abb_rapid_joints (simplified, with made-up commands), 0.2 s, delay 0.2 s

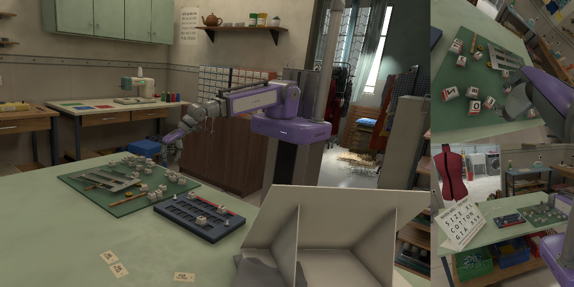R joints 12 79 10 -7 -42 14, 630 -127 92, 1 2 -100, 93 -37 0, 14, tips 15 25 122, 15 71 123, 7 36 87, -9 31 79, -18 32 70. Torso joints 668. Base. Camera 1357 857 518, -68 -68 -27, -72 69 8
MoveAbsJ [12.4,78.8,10.0,-7.1,-42.2,13.6], v10, fine, tool0;
g_MoveTo 13.7;
Set_thumb [14.8,24.6,121.8];
Set_index [15.1,70.6,122.7];
Set_middle [6.7,36.0,86.8];
Set_ring [-8.7,31.3,78.6];
Set_little [-17.9,32.4,69.9];
Set_torso [667.8];
Set_base [0.0,0.0,0.0];

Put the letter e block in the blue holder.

MoveAbsJ [12.5,76.8,14.0,-10.9,-40.9,17.8], v80, fine, tool0;
g_MoveTo 14.2;
Set_thumb [15.0,25.3,121.8];
Set_index [15.0,70.7,122.6];
Set_middle [6.7,35.9,86.8];
Set_ring [-8.7,31.2,78.0];
Set_little [-17.6,32.8,70.7];
Set_base [-0.2,-0.1,0.0];
